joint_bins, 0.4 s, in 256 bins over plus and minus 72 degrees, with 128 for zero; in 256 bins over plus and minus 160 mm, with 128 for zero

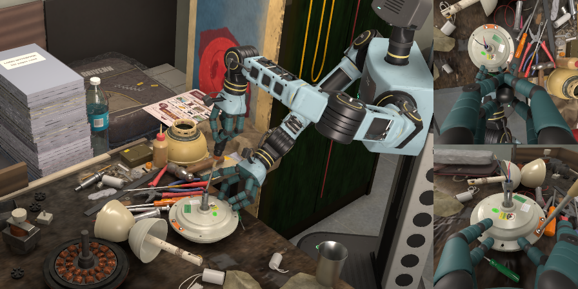R joints 42 -14 -68 75 3 -50 126, 492 276 73, 61 62 -49, 71 -70 0, 97, tips 19 -28 131, 19 85 120, -19 28 131, -19 -28 131. L joints 121 45 -108 93 103 -92 172, 517 232 241, 14 8 -99, 60 -80 2, 0, tips 19 3 129, 19 -6 131, -19 -4 131, -19 5 130. Torso joints 494. Camera 524 1727 1172, 0 -84 -54, -100 -5 7

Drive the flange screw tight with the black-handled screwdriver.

128 128 128 128 128 128 128 223 128 128 128 128 128 128 128 128 128 128 128 128 122 119 129 105 135 121 113 0 128 128 128 128 128 128 128 128 128 128 128 128 128
